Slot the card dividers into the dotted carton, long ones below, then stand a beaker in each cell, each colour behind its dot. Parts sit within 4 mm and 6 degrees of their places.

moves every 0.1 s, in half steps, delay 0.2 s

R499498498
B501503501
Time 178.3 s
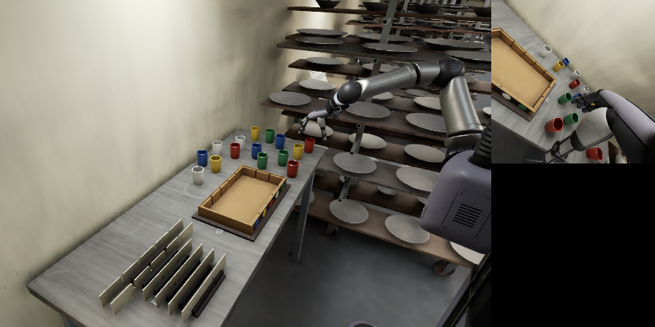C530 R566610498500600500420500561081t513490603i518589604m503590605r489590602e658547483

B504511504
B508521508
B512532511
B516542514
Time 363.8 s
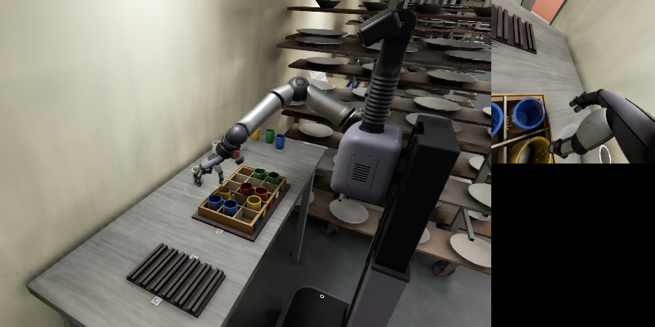C530 R473646470500600499401500486063t512501604i520577606m505577605r492534555e551573517

R463500585502544501500e494514500
R463498583502542501500e492518500
R463500583502542501500e488522497
R464504581502542501500
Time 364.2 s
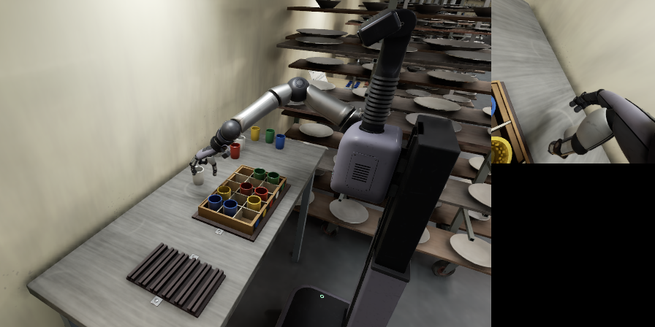C530 R466646486500600499401500513063t512501604i520577606m505577605r492534555e551574517

R467508578502538501500
R474514559502526501500
R484518537500514500500
R493514517
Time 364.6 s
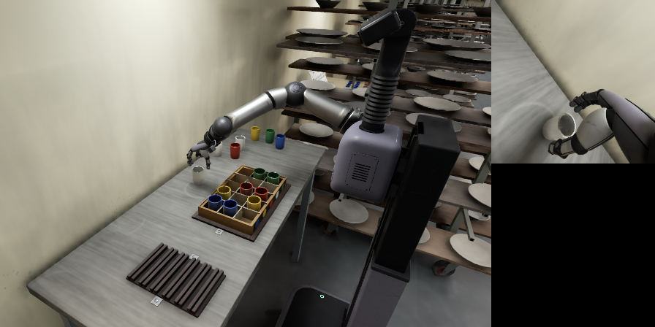C530 R458647503500600500409500541063t512501604i520577606m505577605r492534555e548580516

hold
hold
hold
hold
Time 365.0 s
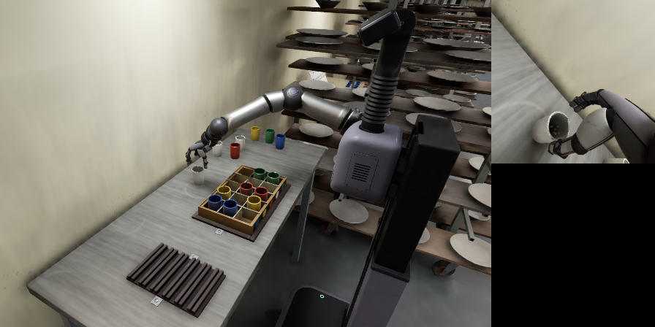C530 R456650506500600500410500544063t512501604i520577606m505577605r492534555e547582516

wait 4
R501512498t500505500i500496500m500495500
R502528501
R502540501t500505500i500496500
R502542501t500505500i500496500m500495500
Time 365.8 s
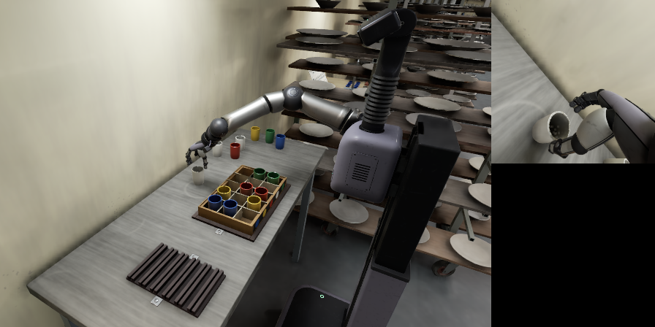C530 R457652506500600500410500544057t512504605i520574606m505573605r492534555e547583515

R501534498t500505500i500496500m501495500
R501520498i500496500m501495500
Rt500504500i500495500m500495500
R502502499t500504500i500495500m500499500
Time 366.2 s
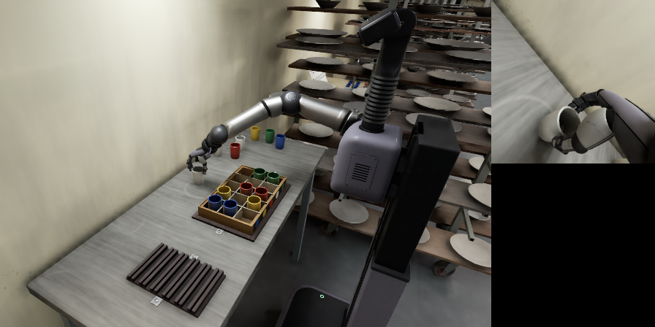C530 R456658506500600500410500544047t512509605i520570606m505568606r492534555e546586515

Rt500499500i500495500
Rt500499500i500495500
Rt500504500i500499500m500497499
Rt501510499i500498499m500495499r500500498
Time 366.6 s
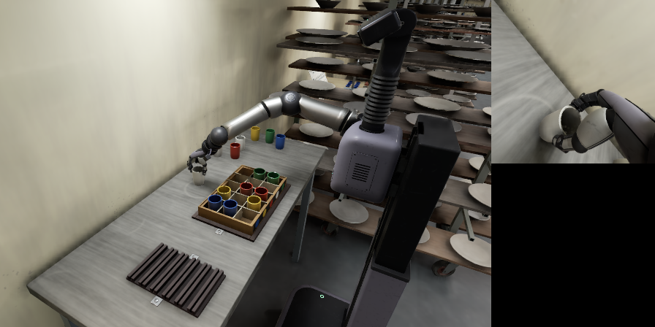C530 R457659506500600500410500544045t512509605i520566606m505568606r492534555e546586515

Rt501514498i499496499m500494498
R501498498t501513499m500494499r500500497
Ri499494500m500493499
R501496498r500500498
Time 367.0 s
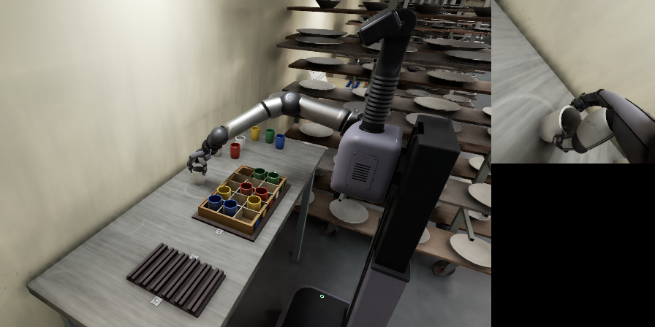C530 R457659506500600500410500544042t513511604i520566605m505567605r492534553e546586515

R501488498r500500498
R501474498i500494499r500500498
R501454498e509480506
R503438497r500500498e511472507
R505418497500508500500e512462503
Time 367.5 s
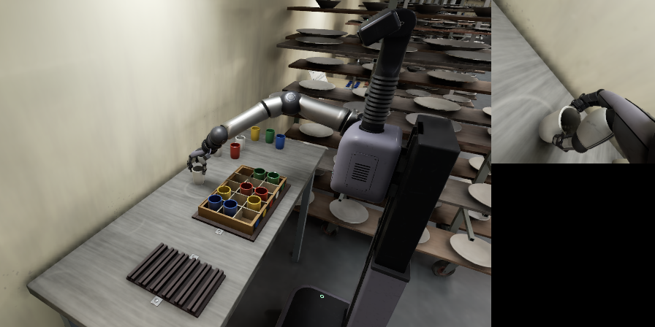C530 R456657506500600500410500544042t513511605i520565606m505566605r492534551e546585515

R511408497502518501500e513452497
R531416492502530501500r500501498
R555438488500538500500
R576464485500544500500
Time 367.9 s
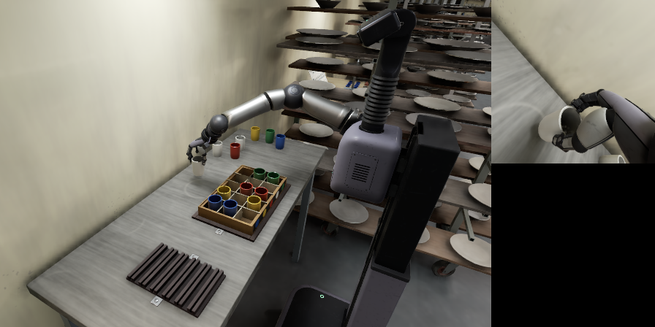C530 R457642506500600500413500550042t513511605i520565605m506566605r492534549e549576515

R585482483500546500500
R590492482500546500500t501513498r500501500e526452497
R590496482501546498500e523460498
R591498483501546498500e522464495
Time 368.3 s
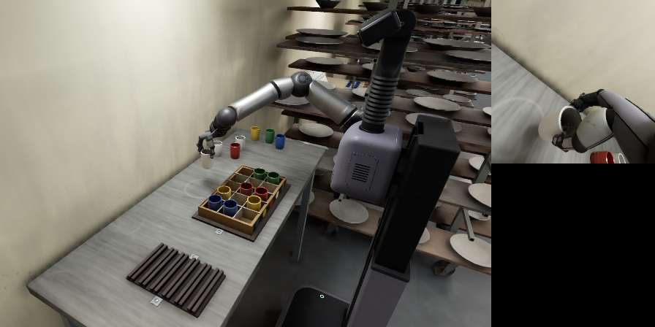C530 R469636504499600500427499568042t513511605i520565605m506566605r492535547e553567515

R590500481501546498500e520466493
R592502481501546498500e519470493
R588504482500542500500e518474494
R572512486500528500500e515482500
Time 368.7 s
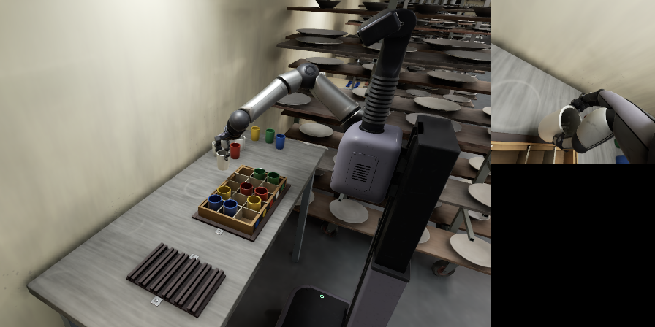C530 R485636502500600500449500586042t513511604i520565605m506566605r492536547e557560515

R551516489
R529512493
R511506497501502498500
hold
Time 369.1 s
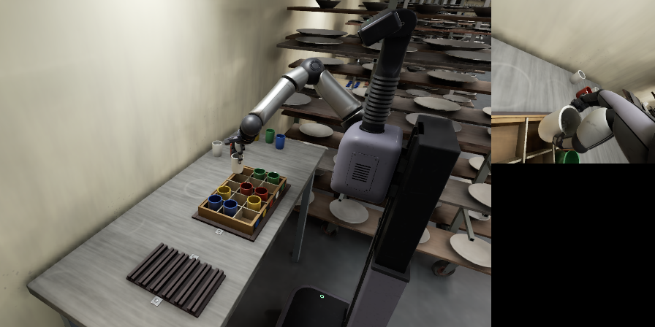C530 R499638499499600501467499594042t513511604i520565605m506566605r492536547e560556514

hold
R501498498
R501500498
R501514498
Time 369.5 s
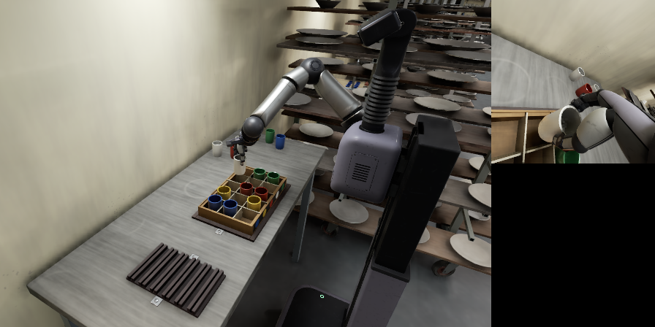C530 R499639499500600501468499595042t513511604i520565605m506566605r492536547e560556514

R499532496498500499500
R499558496
R501576496e468540496
R501576498e468542496
